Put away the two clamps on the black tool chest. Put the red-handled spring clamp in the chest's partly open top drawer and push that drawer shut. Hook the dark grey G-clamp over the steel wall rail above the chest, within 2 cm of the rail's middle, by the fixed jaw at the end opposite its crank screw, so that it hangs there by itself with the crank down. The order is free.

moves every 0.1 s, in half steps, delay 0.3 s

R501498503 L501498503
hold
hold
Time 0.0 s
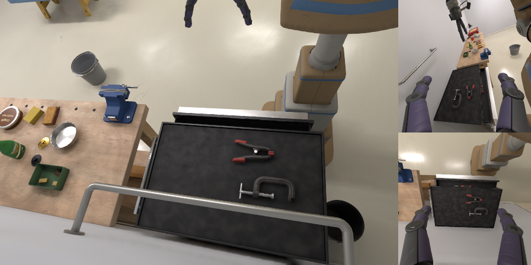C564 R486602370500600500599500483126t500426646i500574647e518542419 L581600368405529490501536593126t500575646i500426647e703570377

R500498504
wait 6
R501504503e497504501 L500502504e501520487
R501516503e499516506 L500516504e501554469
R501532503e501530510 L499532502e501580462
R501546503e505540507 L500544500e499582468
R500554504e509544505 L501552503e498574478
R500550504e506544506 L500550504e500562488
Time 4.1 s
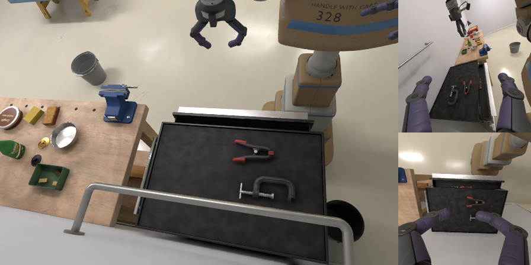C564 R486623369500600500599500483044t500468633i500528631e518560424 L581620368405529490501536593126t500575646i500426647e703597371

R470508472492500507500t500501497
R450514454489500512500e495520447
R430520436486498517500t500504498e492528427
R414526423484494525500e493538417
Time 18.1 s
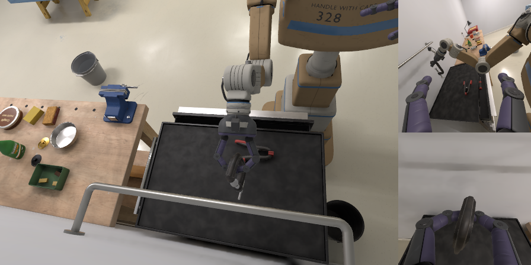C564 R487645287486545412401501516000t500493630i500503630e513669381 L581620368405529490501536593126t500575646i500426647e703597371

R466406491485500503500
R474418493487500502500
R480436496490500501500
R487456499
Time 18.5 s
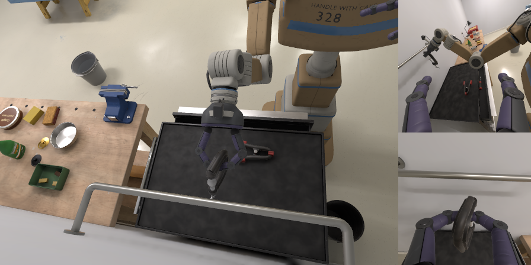C564 R479624284484535408401500517000t500493630i500503630e511656375 L581620368405529490501536593126t500575646i500426647e703597371

R495476502497500501500
R498488504
hold
Rt500510493i500485488
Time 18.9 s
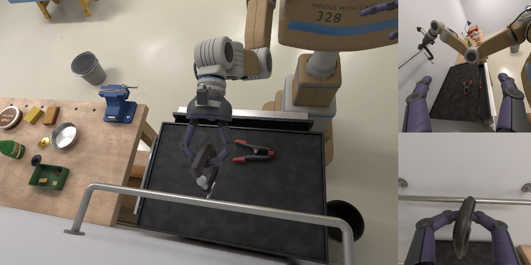C564 R475612282485529405401501516000t500493630i500503630e509647373 L581620368405529490501536593126t500575646i500426647e703597371

Rt500506496i500490493
Rt500501498i500497497
Rt500499499i500500499
Rt500499499i500500499
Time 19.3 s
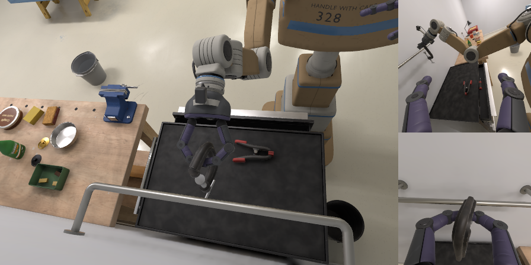C564 R474611282484528405401500516000t500493630i500503630e509646373 L581620368405529490501536593126t500575646i500426647e703597371

hold
hold
Rt500504498i500494496
Rt500509493i500486489
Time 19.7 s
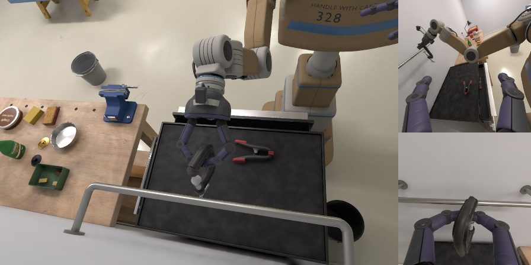C564 R474611282484528405401500516000t500491630i500505631e509646373 L581620368405529490501536593126t500575646i500426647e703597371

Rt500512491i500482485
Rt500507495i500488491
Rt500503498i500494496
Rt500499500i500500499
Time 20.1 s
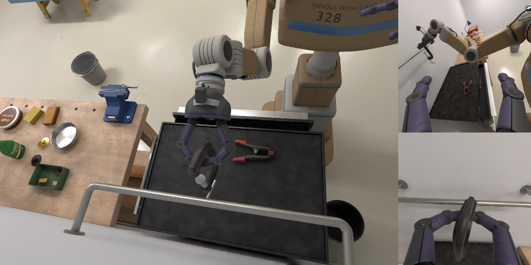C564 R474611282484528405401500516000t500491629i500504630e509646373 L581620368405529490501536593126t500575646i500426647e703597371

Rt500498500i500501500
hold
hold
Rt500504497i500493495
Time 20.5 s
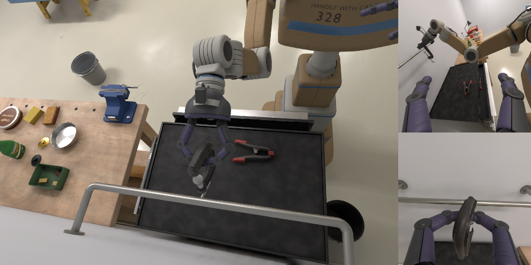C564 R474611282484528405401500516000t500491628i500504629e509646373 L581620368405529490501536593126t500575646i500426647e703597371

Rt500510494i500485489
Rt500514491i500480484
Rt500510494i500485489
Rt500505498i500491494
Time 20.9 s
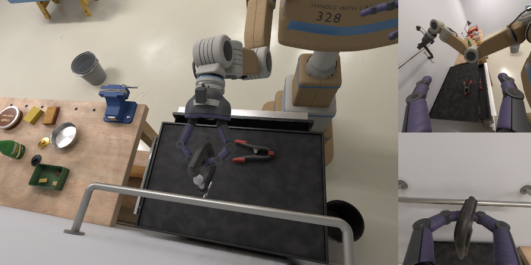C564 R474611282484528405401500516000t500490628i500505629e509646373 L581620368405529490501536593126t500575646i500426647e703597371

Rt500501500i500497498
Rt500497502i500502501
Rt500497501i500502500
hold
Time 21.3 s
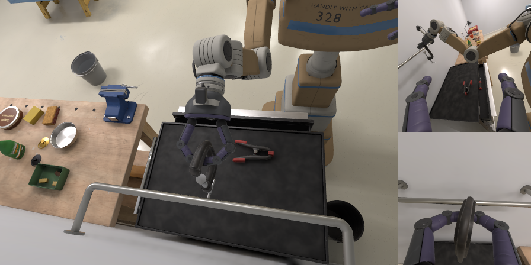C564 R474611282484528405401500516000t500493627i500503628e509646373 L581620368405529490501536593126t500575646i500426647e703597371

Rt500504497i500493495
Rt500510494i500484489
Rt500514491i500480484
Rt500509494i500485489
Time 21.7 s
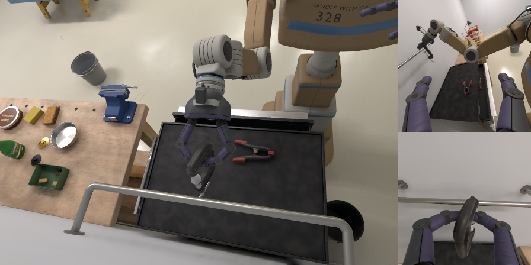C564 R474611282484528405401500516000t500490629i500506630e509646373 L581620368405529490501536593126t500575646i500426647e703597371

Rt500505497i500491494
Rt500501500i500496498
Rt500498501i500501500
Ri500501500
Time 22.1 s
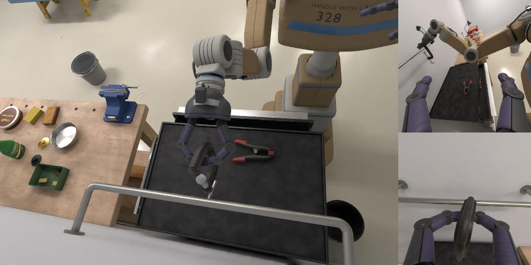C564 R474611282484528405401500516000t500492627i500504628e509646373 L581620368405529490501536593126t500575646i500426647e703597371

Ri500501500
Rt500502499i500496498
Rt500508495i500487491
Rt500513491i500480484
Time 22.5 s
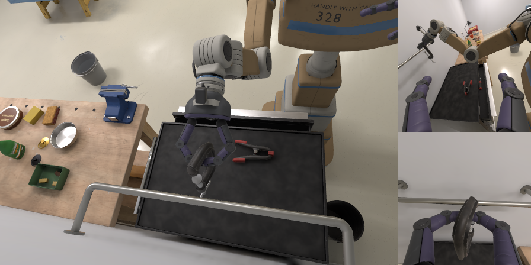C564 R474611282484528405401500516000t500490628i500505629e509646373 L581620368405529490501536593126t500575646i500426647e703597371

Rt500510493i500484487
Rt500506496i500489492
Rt500501499i500496497
Rt500497502i500502501
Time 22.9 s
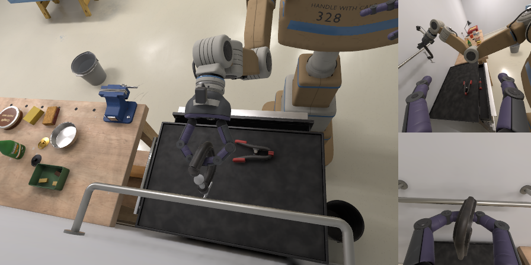C564 R474611282484528405401500516000t500492628i500504629e509646373 L581620368405529490501536593126t500575646i500426647e703597371

Rt500497502i500503501
hold
Rt500501499i500497498
Rt500508495i500487491
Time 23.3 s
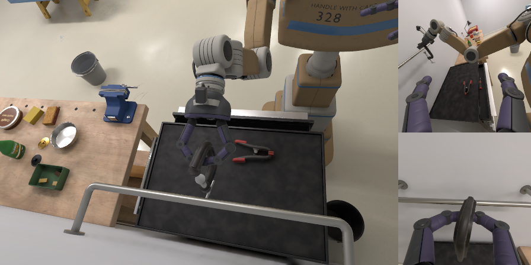C564 R474611282484528405401500516000t500491628i500504629e509646373 L581620368405529490501536593126t500575646i500426647e703597371

Rt500514491i500480484
hold
Rt500508495i500487490
Rt500503498i500493495
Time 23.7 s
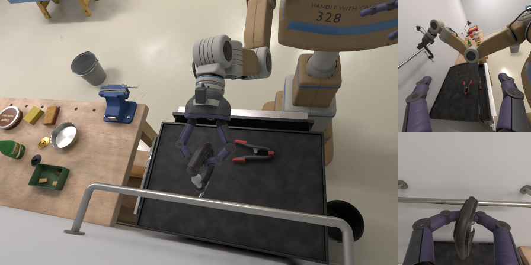C564 R474611282484528405401500516000t500490628i500506629e509646373 L581620368405529490501536593126t500575646i500426647e703597371

Rt500499500i500499499
Rt500496501i500503501
Rt500497501i500503501
hold
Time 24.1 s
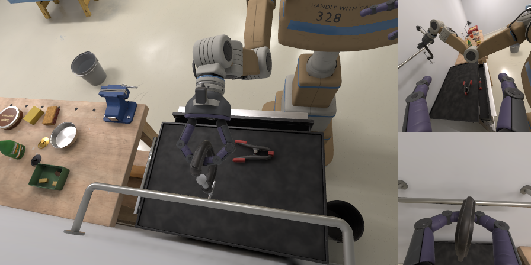C564 R474611282484528405401500516000t500492627i500503628e509646373 L581620368405529490501536593126t500575646i500426647e703597371

Rt500505497i500492495
Rt500512493i500483488
Rt500514492i500480485
Rt500511494i500484488
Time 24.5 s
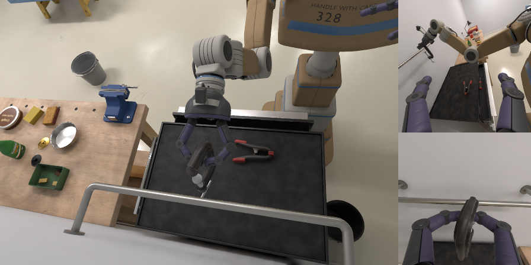C564 R474611282484528405401500516001t500489628i500507629e509646373 L581620368405529490501536593126t500575646i500426647e703597371

Rt500507497i500489493
Rt500502499i500494497
Rt500498501i500500501
Ri500501500
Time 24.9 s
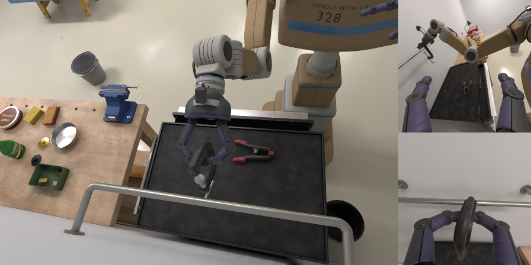C564 R474611282484528405401500516000t500492627i500504628e509646373 L581620368405529490501536593126t500575646i500426647e703597371

Rt500498501
R500496496t500502499i500496497
R500496479t500508495i500487491
R498496462499502502500t500513490i500480484
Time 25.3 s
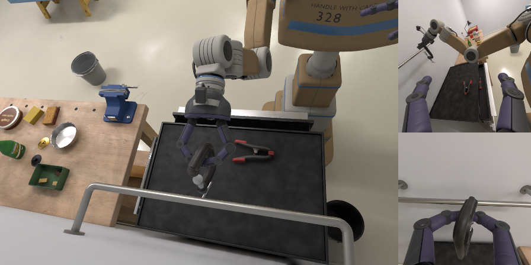C564 R474611282484528405401500516000t500490629i500505630e509646373 L581620368405529490501536593126t500575646i500426647e703597371

R496496452t500510492i500484487
R496498450t500506496i500490493
R497496448t500501499i500496497
R497496455t500497501i500502501
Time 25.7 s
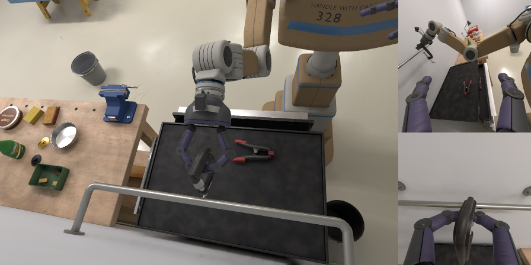C564 R474611277484528405401500517000t500492627i500503628e508644372 L581620368405529490501536593126t500575646i500426647e703597371

R498494462t500497501i500503501
R500494475
R502494492t500502499i500497498
Rt500509495i500487491
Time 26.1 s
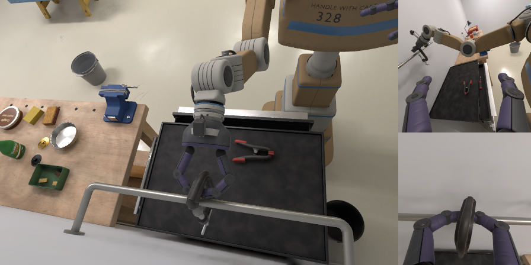C564 R473611266484528405401500517000t500491628i500504628e506635372 L581620368405529490501536593126t500575646i500426647e703597371

Rt500514491i500479484
Rt500511494i500483488
Rt500507497i500488493
Rt500502499i500495497
